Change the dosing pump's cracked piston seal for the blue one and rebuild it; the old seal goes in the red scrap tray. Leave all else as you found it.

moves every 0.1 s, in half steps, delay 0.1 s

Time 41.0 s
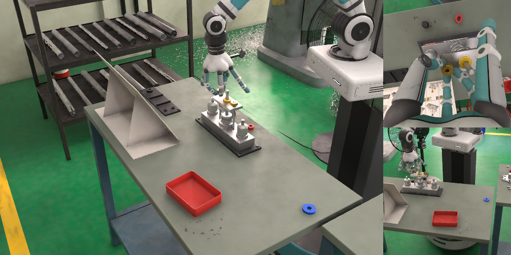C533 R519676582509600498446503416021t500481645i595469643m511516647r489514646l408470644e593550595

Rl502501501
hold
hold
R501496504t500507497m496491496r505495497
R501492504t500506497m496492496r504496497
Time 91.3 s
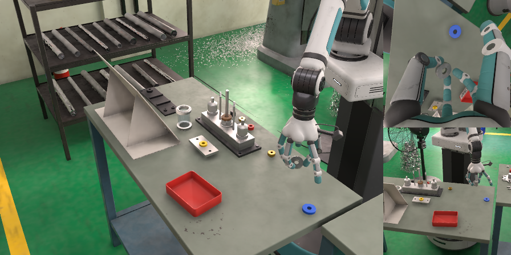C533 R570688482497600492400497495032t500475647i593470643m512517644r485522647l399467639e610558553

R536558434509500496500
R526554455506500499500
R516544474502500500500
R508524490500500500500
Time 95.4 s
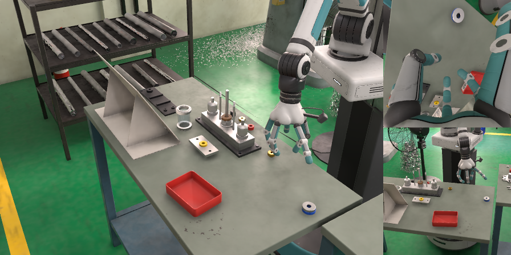C533 R560681498495598479400494496049t500467647i612464629m519526646r481526647l387464629e610549568

R460454592483500506500
R458456592482500504500
R458458594481500505500
R458460594481500506500
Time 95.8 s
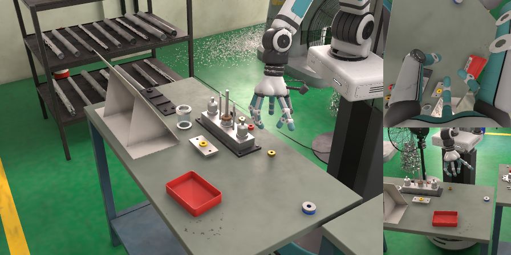C533 R551671517491593466401490497049t500467647i613463629m519526646r481526647l387464629e615542585

R456462594483500506500
R456462594483498506500
R456466594485498506500
R457468596485500506500
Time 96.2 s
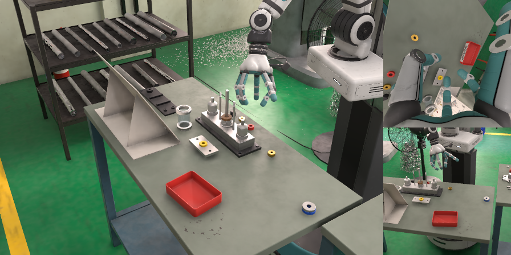C533 R541662537488587452401485499049t500467647i613463629m519526646r481526647l387464629e620540595

R457472596486500503500
R455476597488500503500
R456488594490500502500
R459502588493502504500
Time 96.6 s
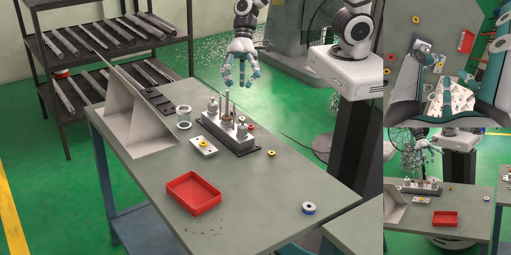C533 R531656558485581443402482500049t500467647i613463629m519526646r481526647l387464629e618540601

R473528560495502503500
R488554529496500501500
R498580509
R500598502
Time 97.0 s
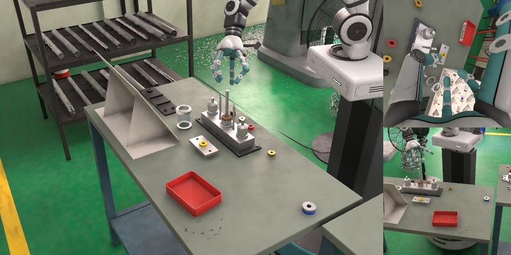C533 R524661571484577439402481501049t500467647i613463629m519526646r481526647l387464629e608543604

R502608500
R502604501
R502588501
R502570501
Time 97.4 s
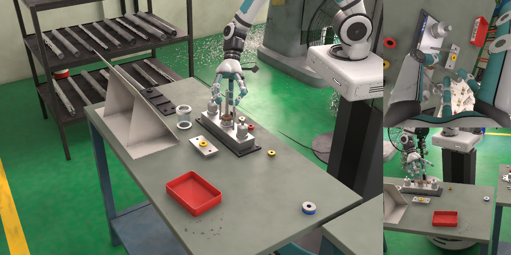C533 R524684571484577439402481501049t500467647i613463629m519526646r481526647l387464629e591551606

R503550503
R502534501
R502516501
hold
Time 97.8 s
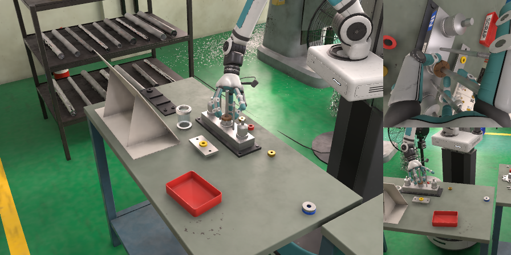C533 R524697571484577439402481501049t500467647i613463629m519526646r481526647l387464629e582558606

R502498501
hold
Rt500502500m499499500r501498500
Rt500505500m497496500r504496500
Rt500508500m495494500r506493500
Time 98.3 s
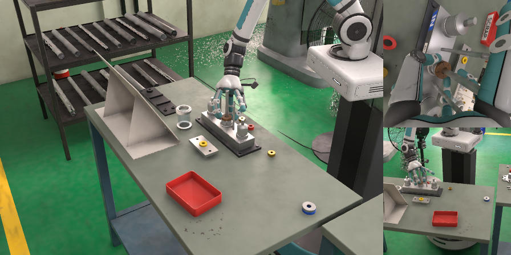C533 R524697571484578439402481502048t500468647i613463629m519526646r481526647l387464629e581558606

Rt500505500m497496500r504496500
Rt500505500m497496500r503495500
Rt500500499m497496500r500499499
Rt500505498i499500501m498498499r503495498l501500501
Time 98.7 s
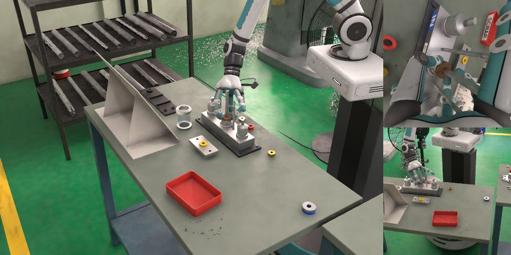C533 R524697571484578439402481502037t500473647i613463629m515521647r485522648l387464629e581558606

Rt500508496i495501504m497496497r505493496l506502505
Rt500511495i494502505m497495496r506491495
Ri494502505l506502505
Ri494502505r505490496l506502505
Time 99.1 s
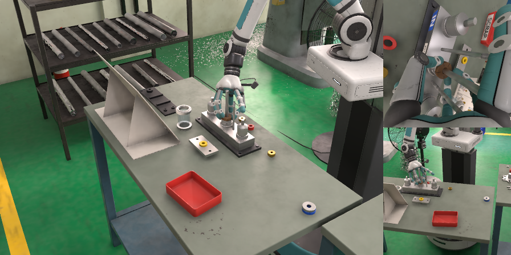C533 R524697571484578439402481502031t500475646i609465632m512516644r486522647l392465633e581558606

Rt500509496i494502505m499499500r504490496l506502505
Ri494502504l506502504
R500496502t500508497i494502504l506502504
R500488502i494502504m501501501r503491497l507502504
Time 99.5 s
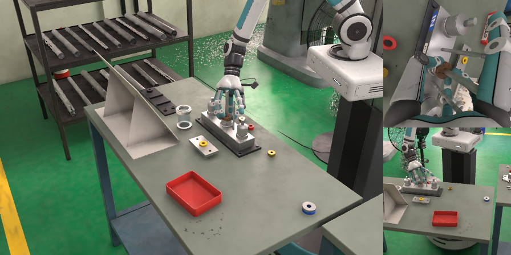C533 R524697571484578439402481502030t500475646i602467638m511514643r486522647l399467638e581558606

R500476502t500507498i493502504m501502501l507502504
R502456501t500506497i493502504r502492497l507502504
R502436501t500506498i493502504m501502501l507502504
R502414500i495502503r503492497
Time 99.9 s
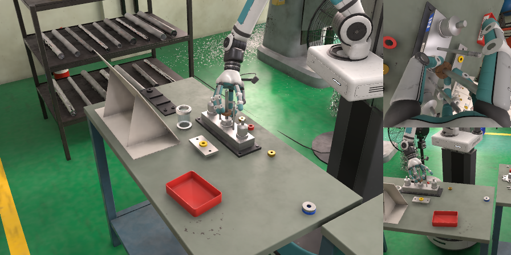C533 R524690571484578439402480502031t500475646i594469642m511516644r485522647l406470643e585555606

R500398500t500505498l503501501
R502392501r503493497
R502392501i501500500l499500499
R500392498501502498500
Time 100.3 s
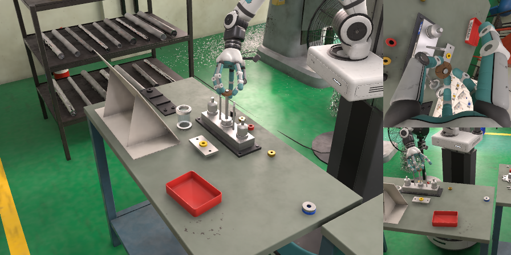C533 R524668571483578439402480502032t500475647i591471644m512517644r485522647l410471645e601545605

R497396488503504495500
R489414463506506492500i501500499m501501500l498499499
R480438439507510488500
R471474419509514486500
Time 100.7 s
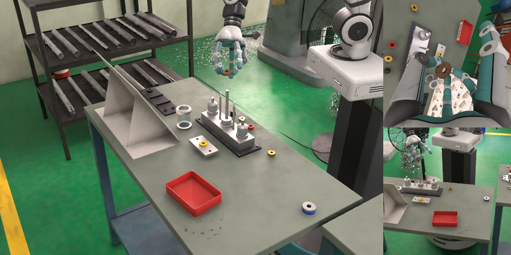C533 R523648566484581443401484505032t500475647i592470644m512517644r485522647l409470644e616540603

R466506407513518485500
R465526403515520484500
R468536407515522484500
R469544411515524484500
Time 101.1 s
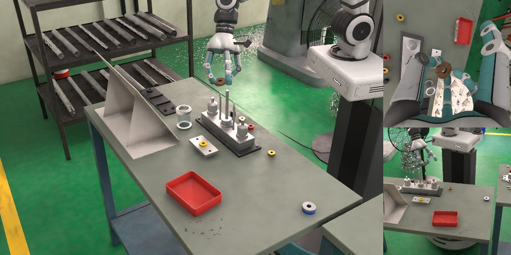C533 R515651546488588454402496518033t500475647i593470643m513518645r485522647l408470643e610542596

R471550412517526484500i501499500l499500500
R472554414517528484500
R472556416517528486500
R473558418520528487500
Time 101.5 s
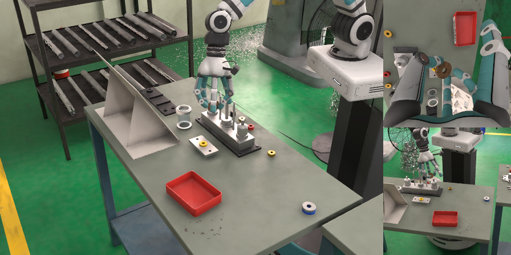C533 R508663526492595468407504537033t500475647i594469643m513518645r485522647l407470643e596550584

R473560420520528487500
R474562422518526490500
R474564422517526492500
R474564424515524494500
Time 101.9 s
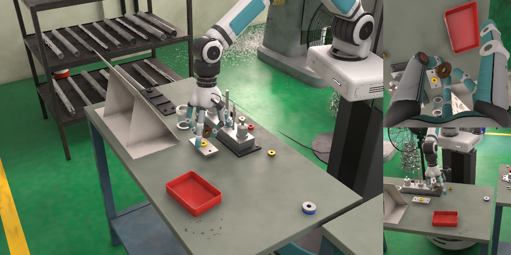C533 R502677509497599485417506555033t500475647i594469643m513518645r485522647l407470643e583566569

R475566428515522494500
R476564434514518497500
R480562439510516498500
R484554450506512499500
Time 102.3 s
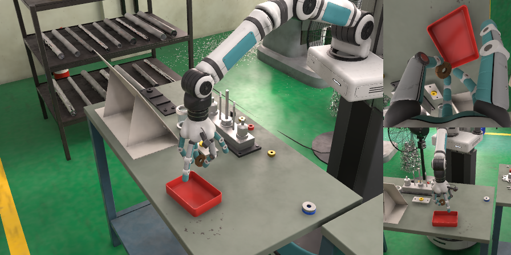C533 R496692493499600497427502568033t500475647i594469643m513518645r485522647l407470643e574589554

R487548464504508499500
R493532479502504501500
hold
R502498501
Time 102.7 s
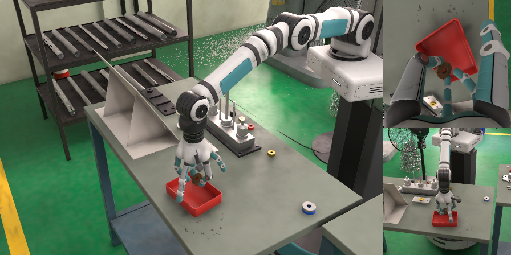C533 R494701486500600501430500572033t500475647i594469643m513518645r485522647l407470643e570609548

hold
hold
R500510502
R500530502
